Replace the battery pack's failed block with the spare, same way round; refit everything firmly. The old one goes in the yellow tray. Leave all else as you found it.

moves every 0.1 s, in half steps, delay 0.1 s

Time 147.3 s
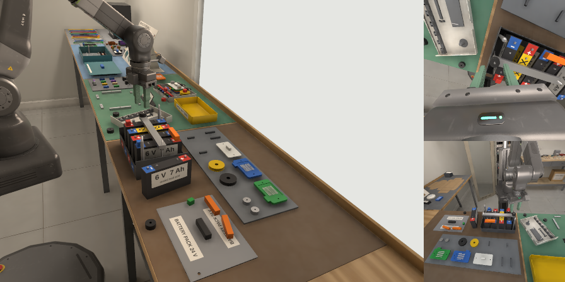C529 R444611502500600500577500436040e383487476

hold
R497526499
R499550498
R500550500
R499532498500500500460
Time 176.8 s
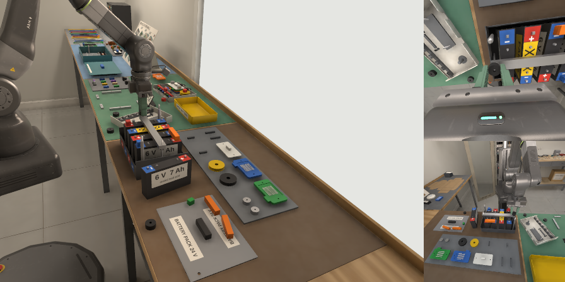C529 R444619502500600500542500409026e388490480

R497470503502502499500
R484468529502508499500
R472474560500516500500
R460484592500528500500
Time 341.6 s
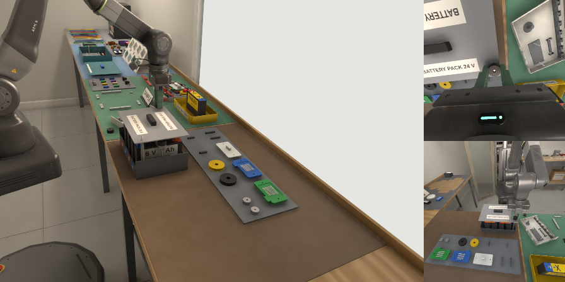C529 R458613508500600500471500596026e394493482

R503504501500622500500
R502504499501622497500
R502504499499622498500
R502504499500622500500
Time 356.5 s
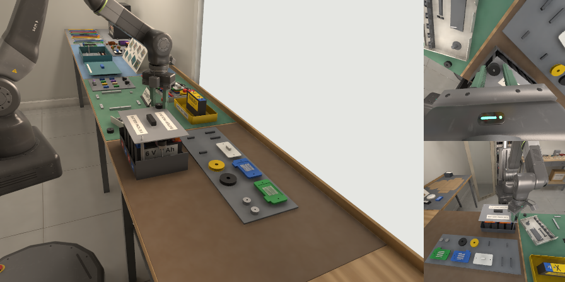C529 R458614508500600500598500479037e394493482

R499498498500380500500
R497498499500380500500
R497498499500380500500
R497500499500380500500
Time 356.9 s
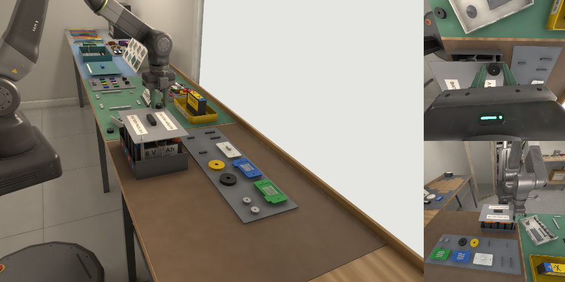C529 R458614509500600500578500562037e395493482

R499498498500380500500
R497498499500380500500
R497498499500380500500
R497498499500380500500
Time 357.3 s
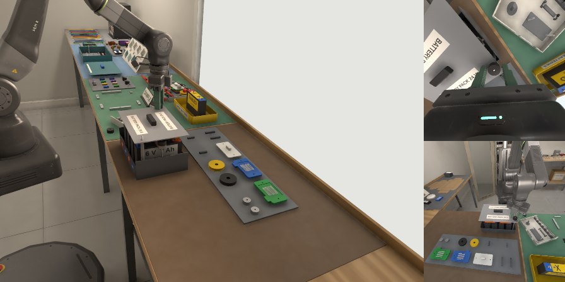C529 R458614508500600500501500600037e395493482

R500498500500380500500
R500500500499380498500
R497500499499378498500
R497498499500378500500
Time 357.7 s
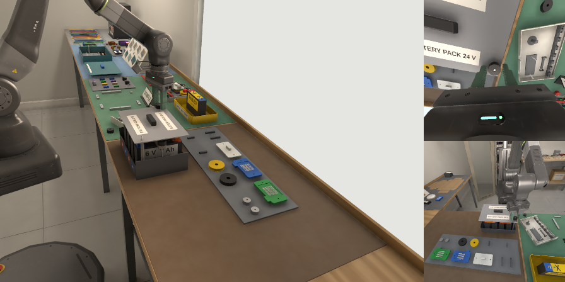C529 R459614509500600500423500564037e395493483

R497498499500380500500
R497498499500380500500
R497498499500380500500
R499498498500380500500
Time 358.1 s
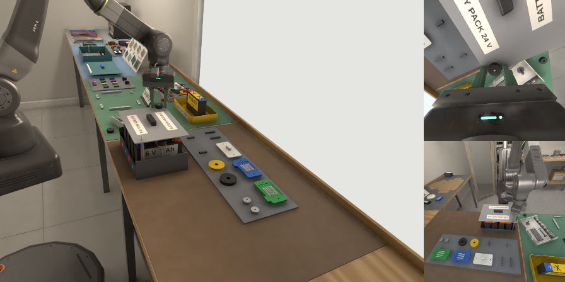C529 R458614509500600500402500480037e395493483

R499500498500380500500
R497500499500388500463
R497498499499428498500
hold
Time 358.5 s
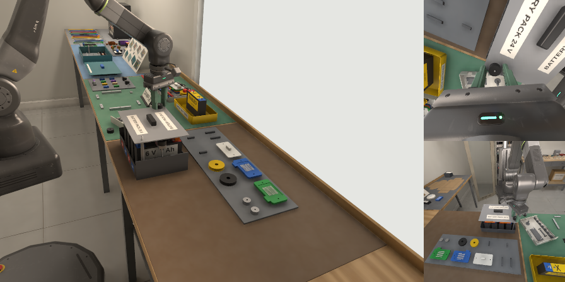C529 R458614508500600500448500415037e395493483

R498498501500496500500
hold
hold
R498498501500510500500
R498500501500550500500
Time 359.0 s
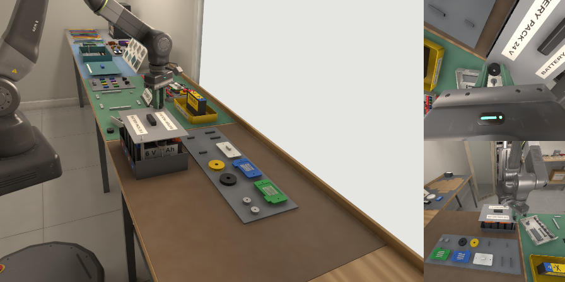C529 R458614508500600500452500412026e395493483

R498500501500594500500
R498500501502616499500
R498500501502622499500
R498500501500622500500
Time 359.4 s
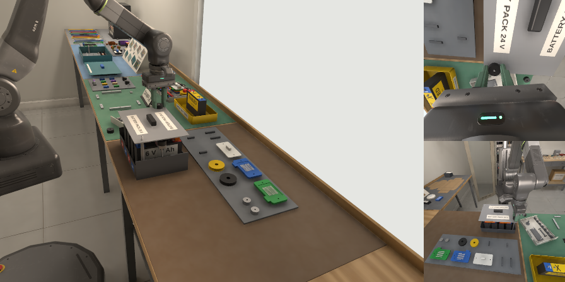C529 R458614508500600500413500451026e395493483

R500500500500622500500
R500500500502622499500
R500500500500622500500
R501500502500620500500
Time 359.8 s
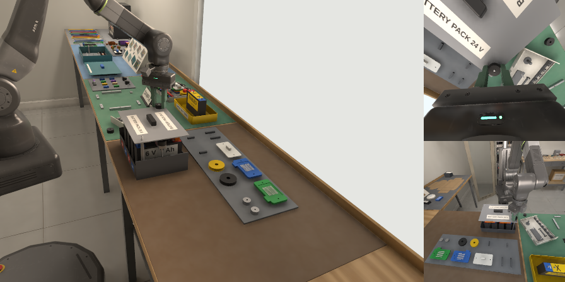C529 R458614508500600500407500538026e395493483

R501500502499620498500
R500500500499622498500
R500500500499622498500
R500500500499620498500
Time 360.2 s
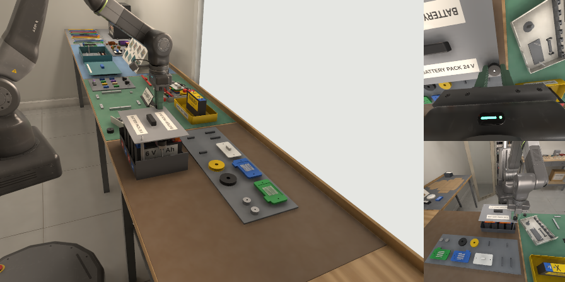C529 R458614508499600500471500596026e395493483

R500500500499620498500
R500500500499620498500
R500500500500620500500
R500500500500620500500
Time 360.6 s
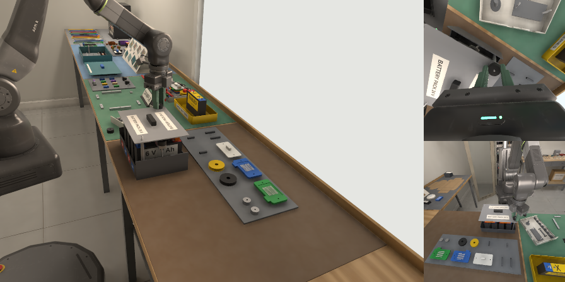C529 R458614508500600500556500583026e395493483

R500500500500622500500
R500500500500622500500
R500500500500620500500
R500500500500620500500
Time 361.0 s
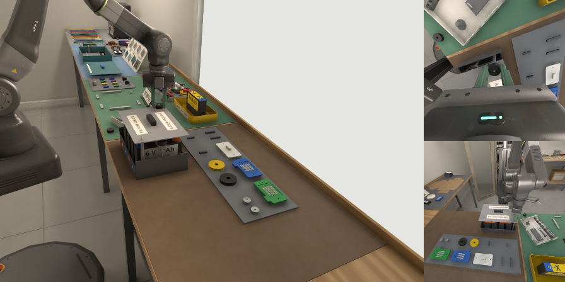C529 R458614509500600500600500508026e395493483

R499500498500612500500
R499500498500572500500
hold
R500498500500504500500
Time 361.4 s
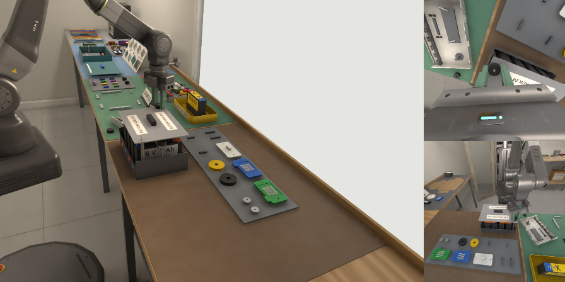C529 R458614509500600500579500439026e395493483

hold
R500498500500500500510
hold
hold
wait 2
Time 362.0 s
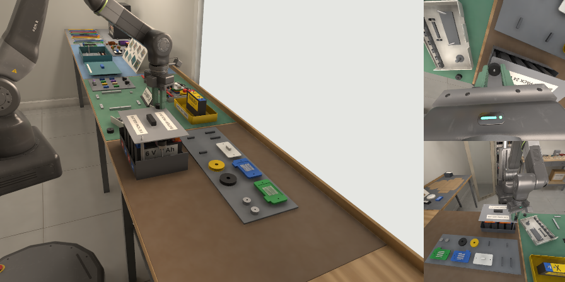C529 R458614509500600500578500437030e395493483

R497500499
R497500497500492500500
R497498499500450500500
R497498499500406500500
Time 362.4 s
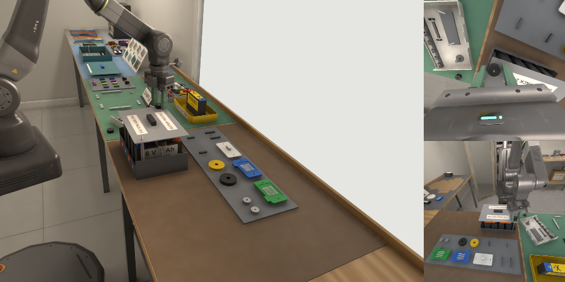C529 R459614509500600500579500439036e395493483

R497498499500384500500
R497498499500380500500
R497498499500380500500
R498500501500380500500
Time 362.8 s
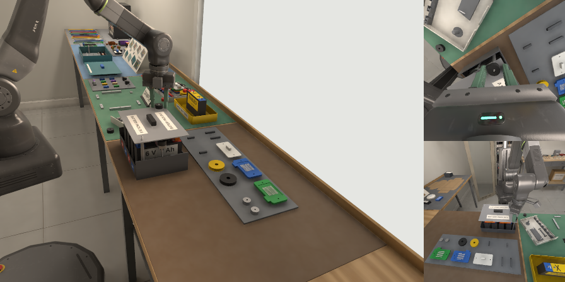C529 R458614508500600500599500512036e395493483

R498500501500380500500
R499498498500380500500
R499498498500380500500
R497498499500380500500
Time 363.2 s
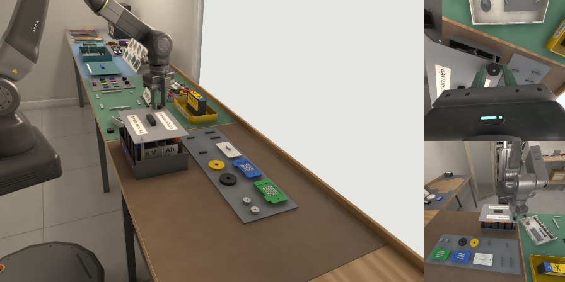C529 R458614509500600500554500584036e395493483

R497500499500380500500
R497498499500380500500
R497498499500380500500
R498498501500378500500
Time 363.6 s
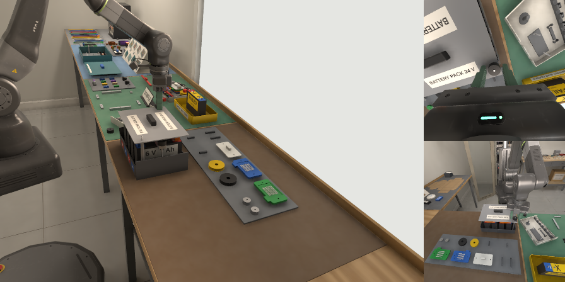C529 R458614508500600500469500595036e395493483

R500500500500378500500
R499500498500380500500
R497498499500380500500
R497498499500380500500
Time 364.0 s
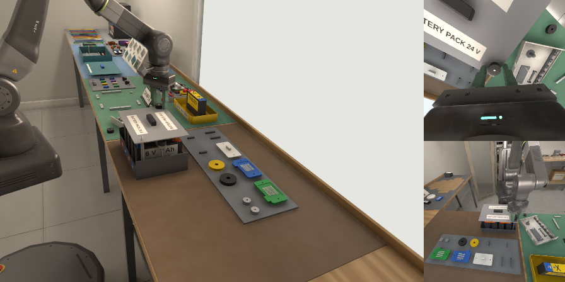C529 R459614509500600500406500535036e395493483

R497498499499380498500
R497498499499380498500
R497498499500380500500
R499500498500388500463
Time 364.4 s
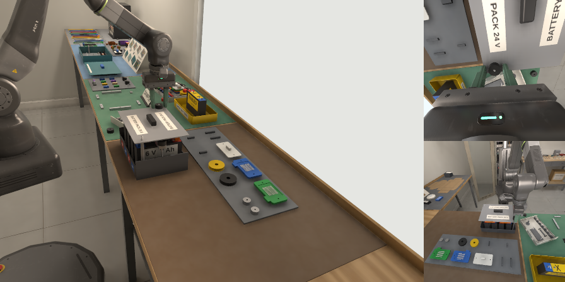C529 R458614509500600500414500449036e394493483

R499500498500428500500
hold
hold
R498498501
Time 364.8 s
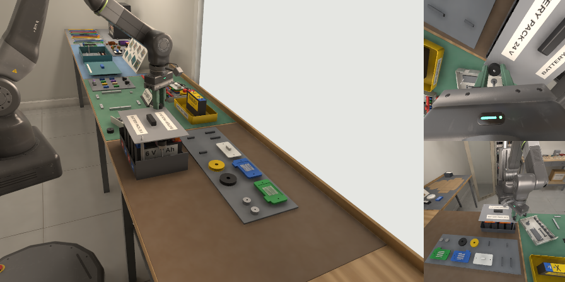C529 R458614508500600500452500412026e395493483

hold
R498498501500508500500
R498498501500550500500
R498498501500594500500
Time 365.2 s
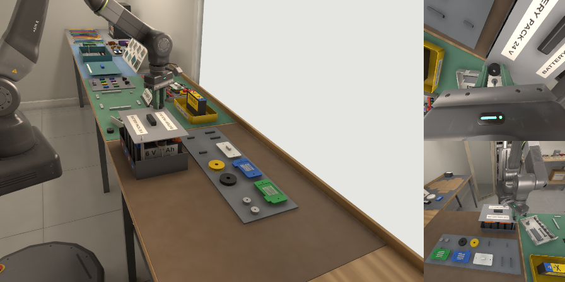C529 R458614508500600500447500415026e395493483

R498498501500616500500
R498498501500622500500
R498498501500622500500
R498498501500622500500
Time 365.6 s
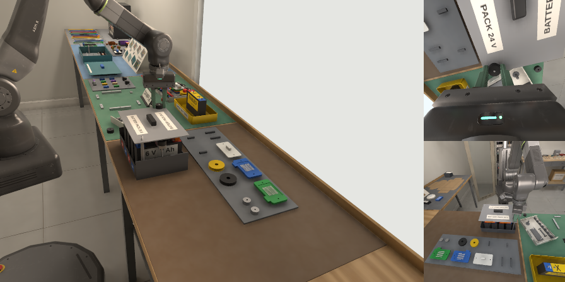C529 R458614508500600500401500483026e395493483

R501498502500622500500
R501498502500622500500
R501498502502622499500
R501498502502622499500
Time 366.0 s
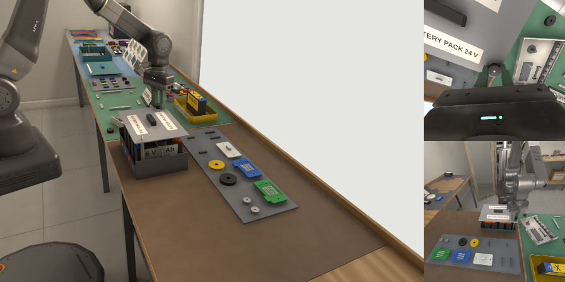C529 R458614508500600500425500566026e395493483

R501498502500622500500
R500498500500622500500
R500498500501622497500
R500498500499622498500
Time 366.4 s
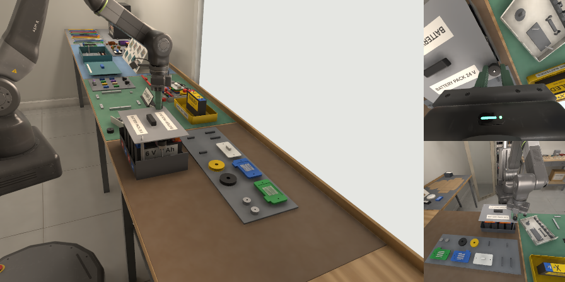C529 R458614508499600500503500600026e395493483

R500498500500622500500
R500498500500622500500
R500498500499620498500
R500498500499620498500
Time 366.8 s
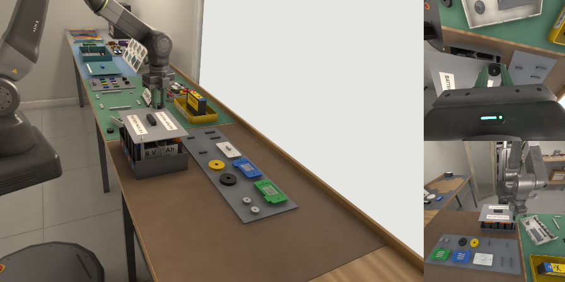C529 R458614509500600500580500560026e395493483

R500498500500620500500
R499498498500622500500
R499498498502624499500
R499498498499616498500
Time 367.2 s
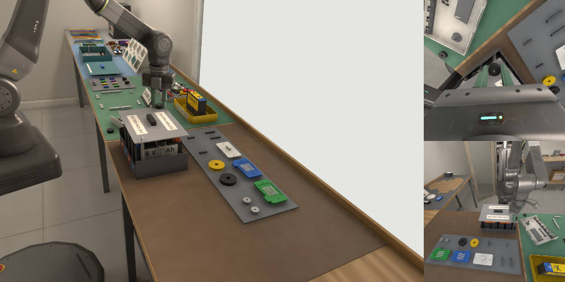C529 R458614509500600500597500477027e395494483

R499498498499574498500
R500498500500530500500
hold
hold
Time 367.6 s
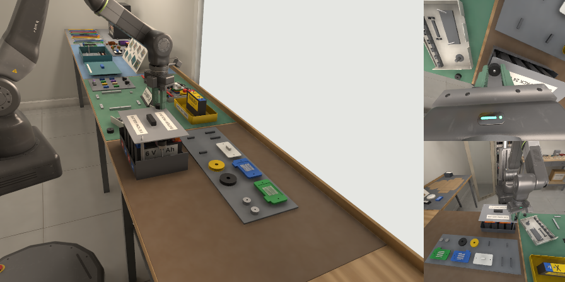C529 R458614509500600500579500438026e395494483

R497498499500504500514
hold
hold
hold
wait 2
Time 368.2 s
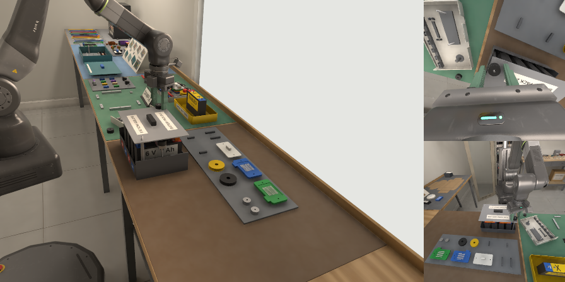C529 R458614509500600500578500437040e395493483

R497494499502500499500
R492474501502494499500
R480454503499482498500
R449460507499456498500
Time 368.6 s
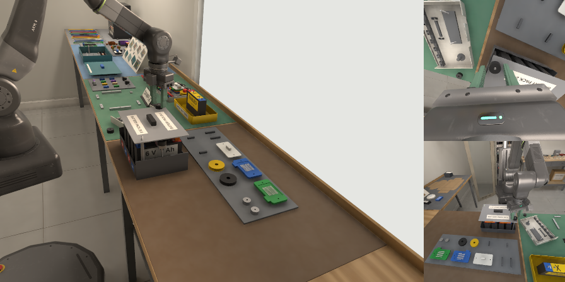C529 R457611509500600500580500440040e393492482

R424480511500430500500
R416492514498418501500
R422496514500416500500
R427498510501416502500
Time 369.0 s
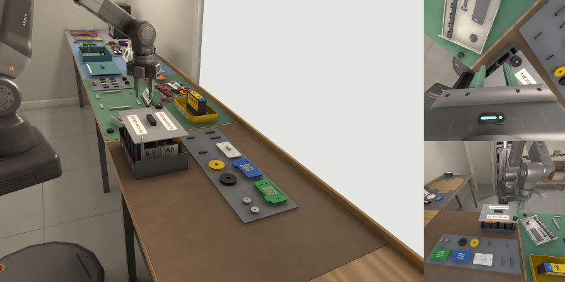C529 R443607511501600500599499486040e382487479

R433500508501416502500
R436502509500416500500
R436504509500416500500
R437510509500416500500
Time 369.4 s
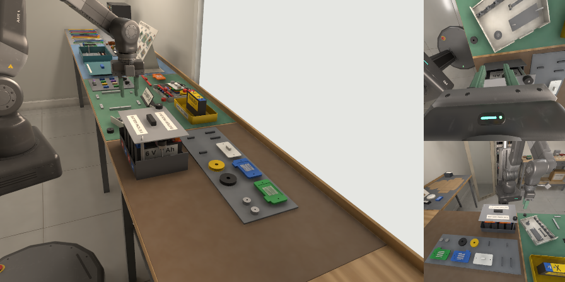C529 R428607514501600500588500547040e374484476

R442518509500416500500
R444528509501416502500
R448536507499416503500
R453548505500416500500
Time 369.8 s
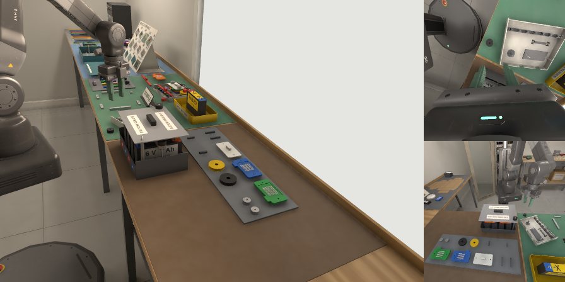C529 R416612516500600500544500590040e369483477

R461558505500416500500
R472572503500416500500
R480582503500420500500
R490582501501444502500
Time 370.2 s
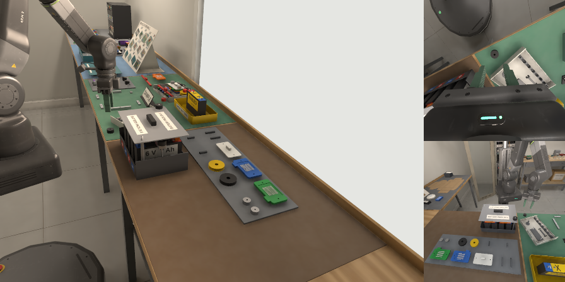C529 R408626517500600500483500599040e371486486

R497572499501472502500
R499544498
hold
hold
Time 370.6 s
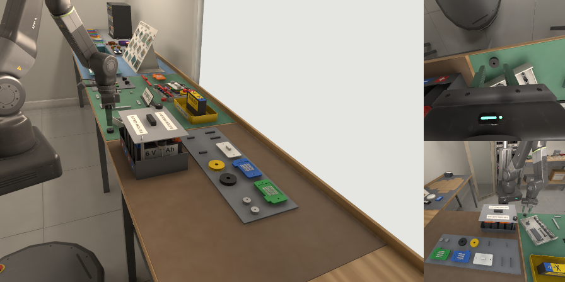C529 R408638517499600500464500593040e378494499

hold
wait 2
R501498497
hold
hold
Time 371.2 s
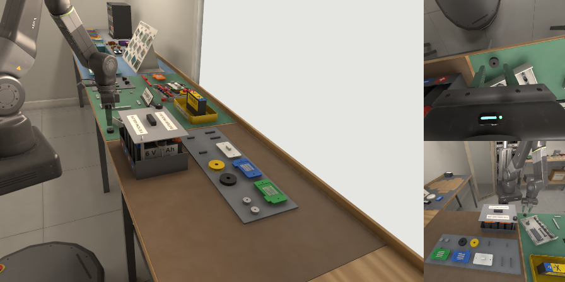C529 R408638517500600500464500593040e378494498

hold
R499526498
R501552497
R501552497
R499532498
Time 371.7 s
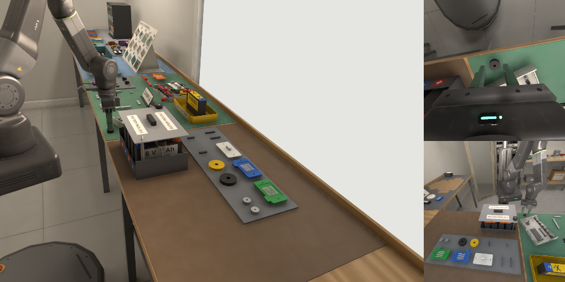C529 R408644517500600500464500593040e381497503

R497514499
hold
R499500498
R499500498499498498460
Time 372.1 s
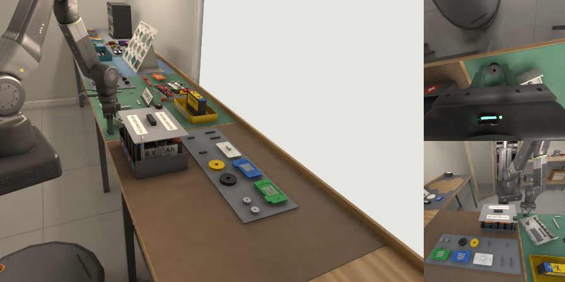C529 R408648517500600500464500593040e383501507

hold
R499498498500500500500
hold
hold
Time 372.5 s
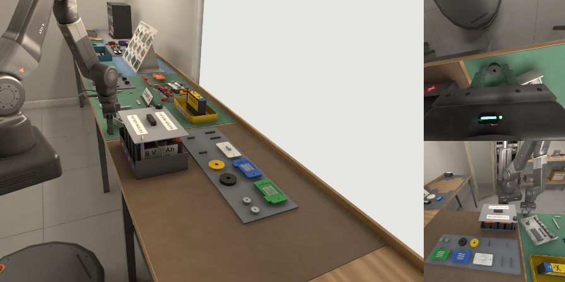C529 R408648517500600499464501593040e383501507

hold
hold
hold
hold
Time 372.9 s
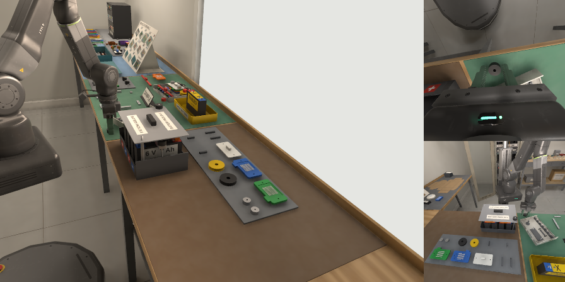C529 R408648517500600500464500593027e383501507

hold
R499498498
R499492498
R499482498
R499466498
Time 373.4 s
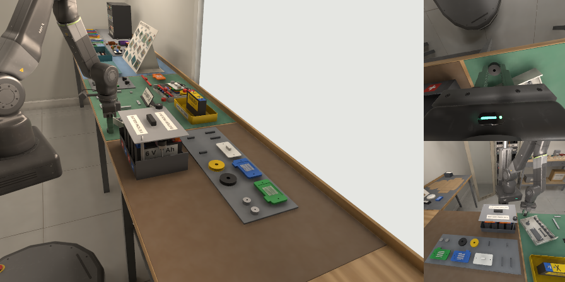C529 R408647517500600500464500593026e383500507

R499458498
R497470499
R497488499
hold
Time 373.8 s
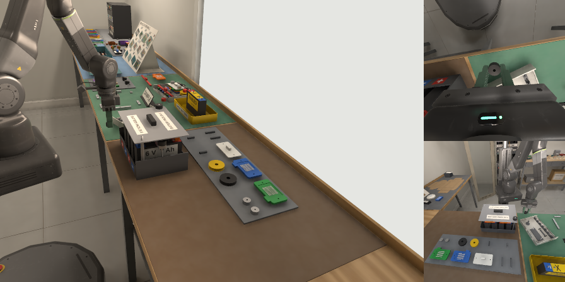C529 R408641517500600500464500593026e380496501

hold
R501468497500486500500
R502434495500470500500
R506408485500452500500
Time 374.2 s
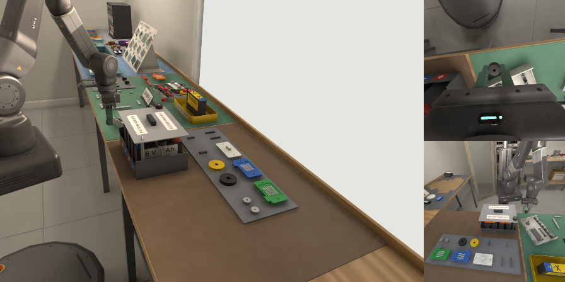C529 R408636517500600500457500590026e378494499

R513396476500436500500
R524396460500426500500
R534406444500420500500
R542424433500418500500
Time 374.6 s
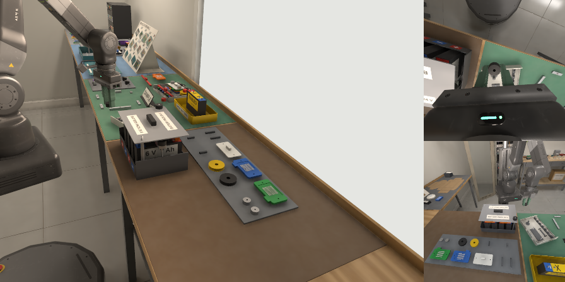C529 R412615510500600500420500560026e369484478

R549442426498416501500
R553462420497416499500
R555474415497416499500
R555482413497416499500
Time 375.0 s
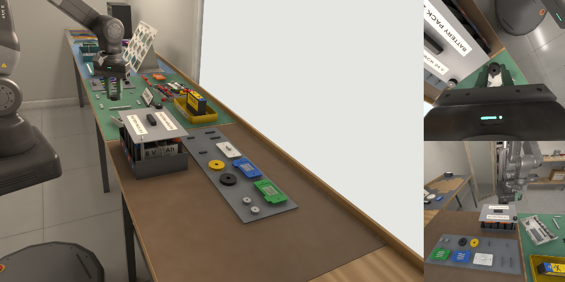C529 R422603495500600501400500503026e364480464

R557488413499416498500
R558490410499416498500
R560490410497416499500
R561492407497418499500
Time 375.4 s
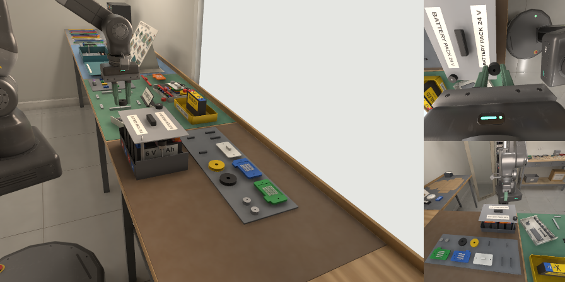C529 R434600476500600501417500444026e367480460

R562492403498418501500
R563492400497422499500
R564496402497430499500
R554504416499444498500
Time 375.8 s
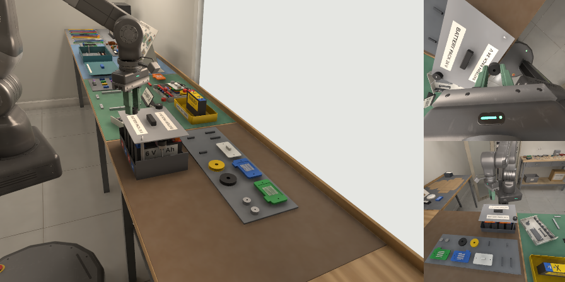C529 R448598456500600500462500408026e374481457

R541512435500460500500
R524510464498478501500
hold
hold
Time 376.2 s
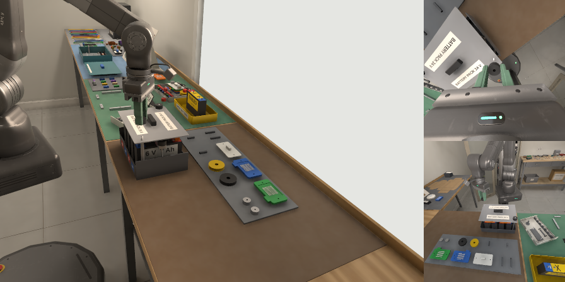C529 R455600444499600500486500401026e383483454

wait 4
R496500501
hold
hold
hold
R498524501
